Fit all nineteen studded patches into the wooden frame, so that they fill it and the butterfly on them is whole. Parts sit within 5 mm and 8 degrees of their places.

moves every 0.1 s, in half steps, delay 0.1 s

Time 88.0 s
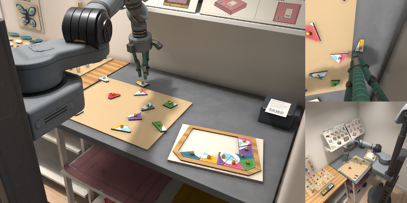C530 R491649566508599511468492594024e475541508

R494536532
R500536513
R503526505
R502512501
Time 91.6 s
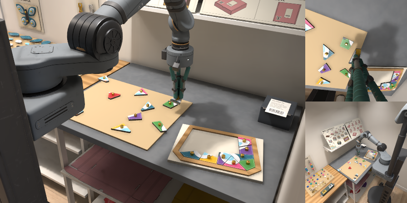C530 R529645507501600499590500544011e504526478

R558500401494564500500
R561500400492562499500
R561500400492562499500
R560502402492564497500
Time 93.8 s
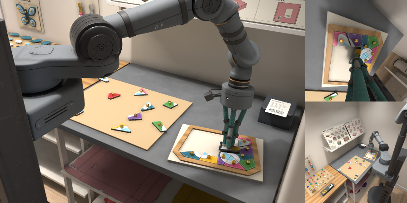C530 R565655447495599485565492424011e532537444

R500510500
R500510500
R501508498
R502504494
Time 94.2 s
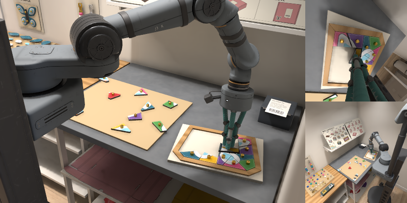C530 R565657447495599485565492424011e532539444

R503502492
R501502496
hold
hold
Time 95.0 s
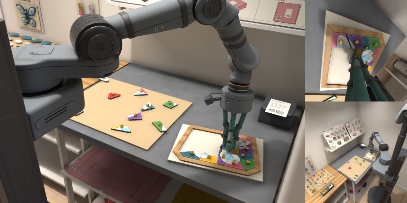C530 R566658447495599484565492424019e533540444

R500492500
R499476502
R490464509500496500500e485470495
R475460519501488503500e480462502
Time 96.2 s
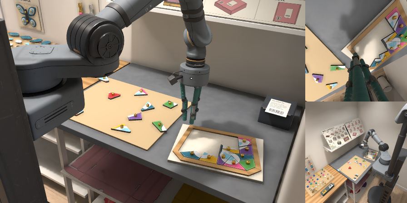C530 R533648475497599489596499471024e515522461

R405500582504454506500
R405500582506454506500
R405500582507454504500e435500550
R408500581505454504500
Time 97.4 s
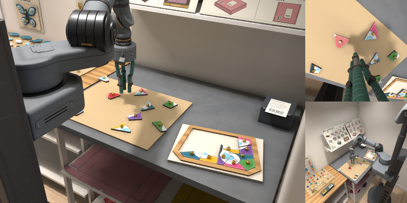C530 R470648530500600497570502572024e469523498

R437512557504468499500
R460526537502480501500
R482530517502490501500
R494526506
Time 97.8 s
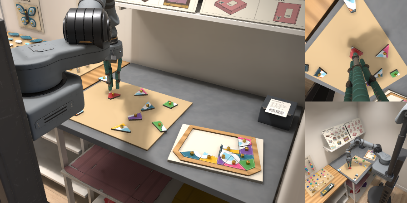C530 R458652540500600498553501585024e458528505

R499516502
hold
R502502501
hold
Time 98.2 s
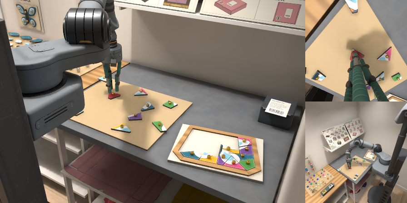C530 R458655541500600499553500585024e458531507

R501500498
R501504498
R500514500
R499520502
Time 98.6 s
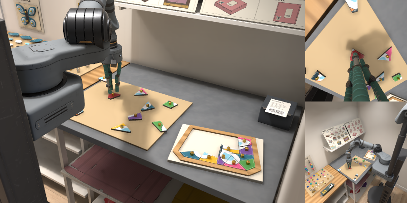C530 R458656540500600499553500585024e458532507

R499518502
R500512500
hold
R500502500500500500476
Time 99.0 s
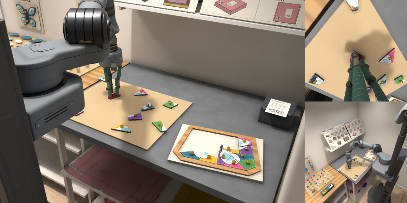C530 R458659540500600499553500585024e458535508

hold
hold
hold
hold
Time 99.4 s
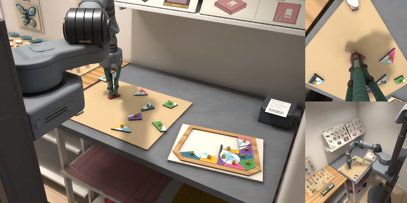C530 R458659540500600499553501585012e458535508

hold
hold
hold
R500490500
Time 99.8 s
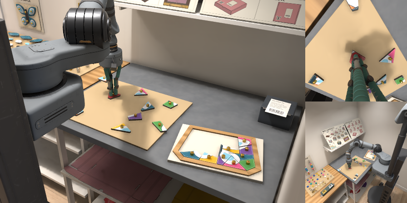C530 R458659540500600499553500585011e458535508

R501472498
R508456490500508500500
R518448477500518500500
R535452457499536502500
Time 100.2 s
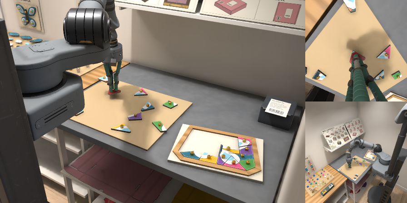C530 R459652539500600500556500583011e458530506

R551464435499554502500e542458449
R565480419497566501500e552470446
R572492412497572501500
R572500412499576502500
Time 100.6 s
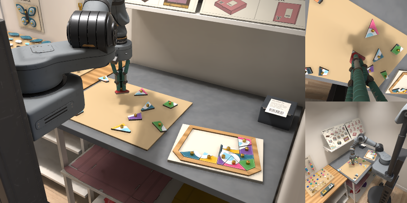C530 R471645524500600500586500552011e467520495

R572502412500576500500
R572502412498574499500
R572502410497574501500
R572500412498574499500
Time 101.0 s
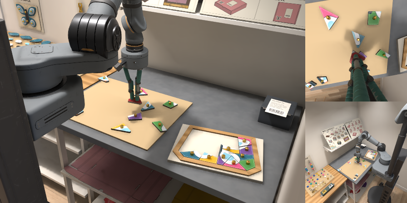C530 R487645505499600500600501496011e479516484

R572500410498576499500
R572500412500576500500
R572500412500574500500
R572500412498574499500
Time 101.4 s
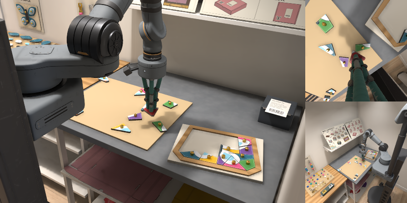C530 R503645485499600500581501441011e493514471

R571500414498574499500
R572500412498574499500
R572500410498574499500
R569506413500572500500
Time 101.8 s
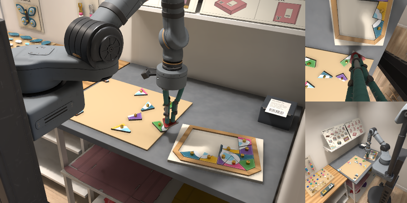C530 R518645466499600499536500407011e506513457

R564514422500564500500
R550524439498550499500
R532534462499532497500
R516536484499516497500
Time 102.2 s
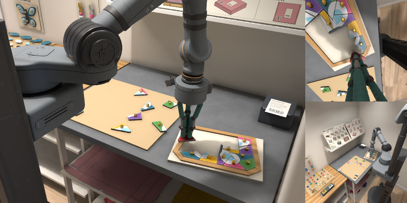C530 R531649450498600500492500400011e518517442

R506528496
R500518500
hold
hold
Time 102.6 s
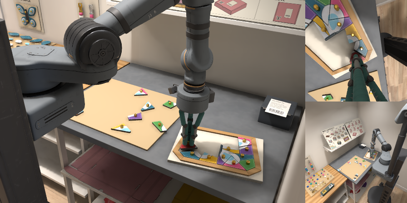C530 R532655449499600499488499401011e521522442

hold
hold
R500502500
R500504500500498500500
R500506500
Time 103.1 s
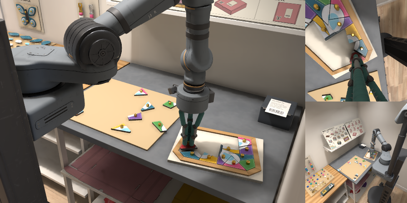C530 R532655449499600499488499401011e521522443

R500508500
R500510500
R500508500
R496506499
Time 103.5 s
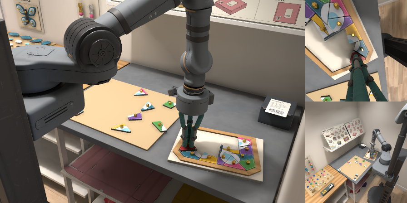C530 R532657449499600499489499401011e522524443

R493504496
R494502494
R497502497
hold
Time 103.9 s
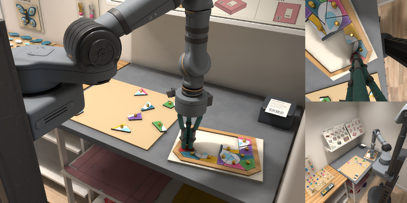C530 R531658448499600500489500401011e522524443

hold
hold
R498500499500500500510
R498500499500500500508
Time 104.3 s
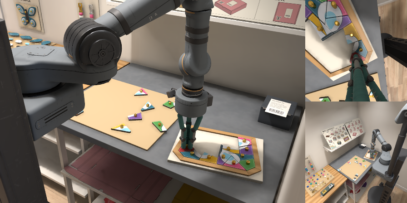C530 R531658448499600500489499401011e522525443

hold
R502500501
R502492501
R500478500
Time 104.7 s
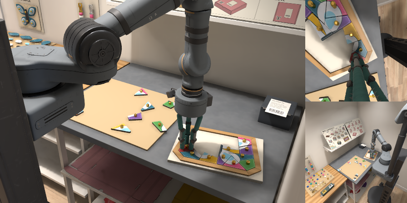C530 R531658448499600499489499401019e522525443

R492466510500494500500
R481460525500488500500
R467466548502480501505
R453478571502470501500e452484543
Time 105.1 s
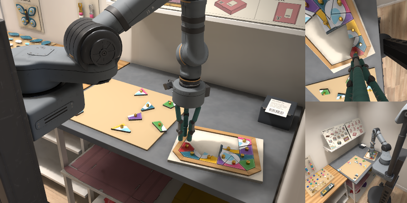C530 R528650452499600500495500400019e518518444

R441490588500464500500
R436496597502460501500
R435500599502458501500
R436500597503458499500
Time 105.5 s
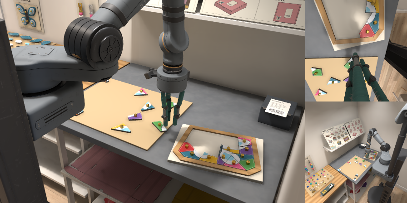C530 R515648471499600501524501403024e507516457

R436498597503460499500
R435498599503460499500
R435500599503458499500
R435500599503458499500
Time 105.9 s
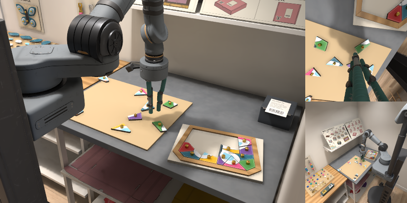C530 R501648493500600502553502415024e495516474

R435500599503458499500
R435500599503458499500
R435498599503460499500
R436498597503460499500
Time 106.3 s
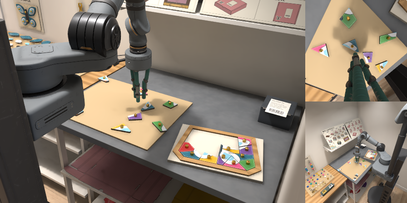C530 R487648515500600503577502437024e482519487

R433500598503458499500e447524544
R436500597503458497500
R436498597503458497500
R438498597503460497500
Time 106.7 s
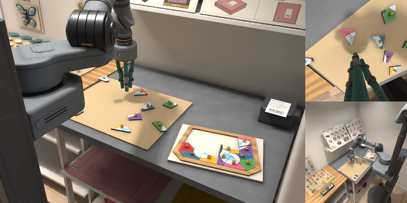C530 R472648536501600504594501465024e469524498

R435500600503460497500
R435500599503458497500
R435498599503458497500
R435498599503460497500
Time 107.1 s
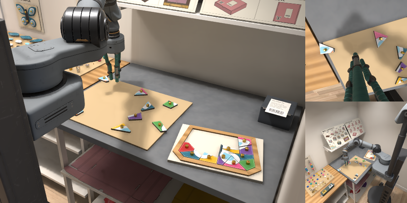C530 R458648558501600505600499496024e458531509

R439502595503462497500
R443504588503462497500
R458512570503470497500
R474522546503482497500
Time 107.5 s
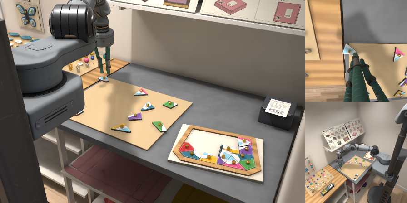C530 R444649578501600506597498525024e446544520

R488528523503492499500
R496526511
R501518504
hold
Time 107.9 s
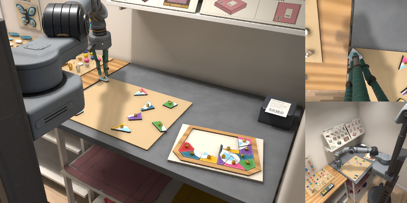C530 R442654582501600506595497531024e441554524

hold
hold
R499508502502500501500
R499518504
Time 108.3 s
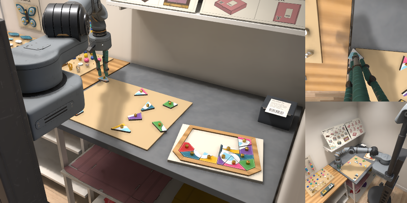C530 R442655582501600507595497530024e441555523

R499520502
R499516502
R501508503
R502504501501500498476
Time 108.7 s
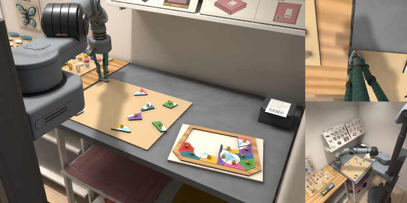C530 R442659583501600508595497530024e441558524

hold
hold
hold
hold
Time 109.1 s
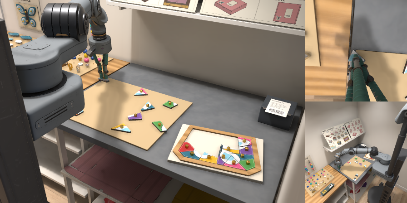C530 R442659583502600508595496530012e441559524

hold
R500496500
R501480498
R504462495499502502500
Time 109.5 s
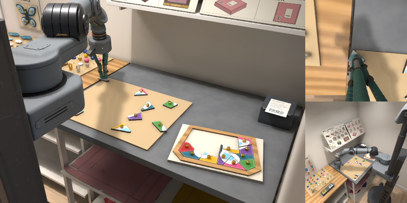C530 R442658583502600508595496530011e441558524

R516448484499508502500
R530446468499516502500
R553458444497528503500
R573472425497538503500
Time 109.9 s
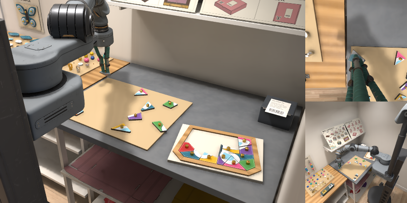C530 R447648578502600508598497521011e445546521

R583486416497544503500e566444453
R584496412496546505500e569458451
R584502412496548505500e568468455
R586502415495548503500
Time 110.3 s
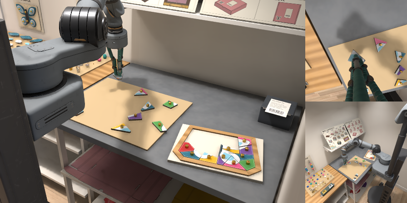C530 R465645559501600506599500487011e459533511

R586502413496548501500
R586500413497546501500
R586500413497546501500
R586500413495546503500
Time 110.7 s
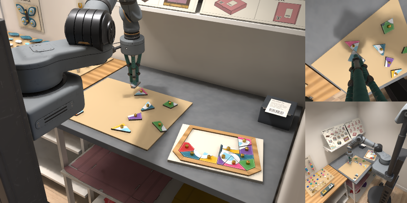C530 R484645540502600504588500452011e473526501

R586500413496546501500
R587500415498546499500
R586502413498548499500
R586500413497548501500
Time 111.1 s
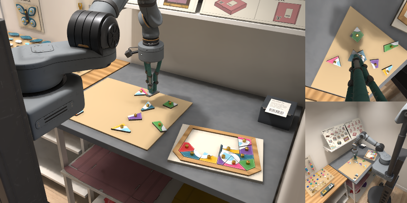C530 R503645521502600501565500424011e487522490

R588500413496546501500
R588500413496546499500
R586500415497548497500
R586500413499548497500
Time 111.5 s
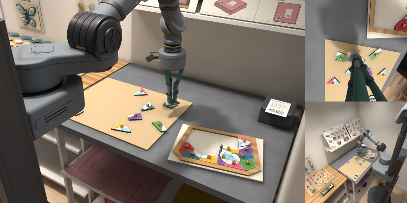C530 R522645502502600499534498406011e501520478

R588500413499546497500
R588500413497546497500
R586500413497548497500
R586500415497546497500
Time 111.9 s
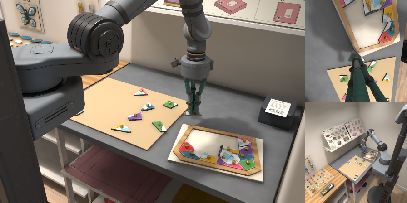C530 R542645482502600496498496400011e513521465

R586500415497546497500
R588502413497546495500
R582510420499542496500
R570518431499538496500
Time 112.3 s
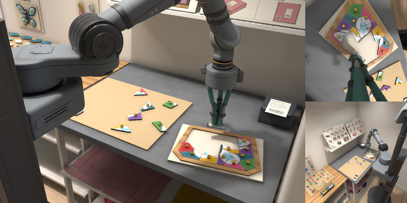C530 R560645464502600494463495407011e524524452

R548530451499528497500
R527536475499514497500
R513532492
R502524501499500497500
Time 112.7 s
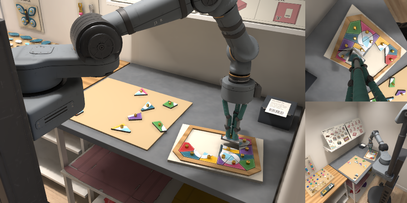C530 R570652454502600493447495415011e531533444

R499512502
hold
hold
R500500500500502500500
R498504499500504500500
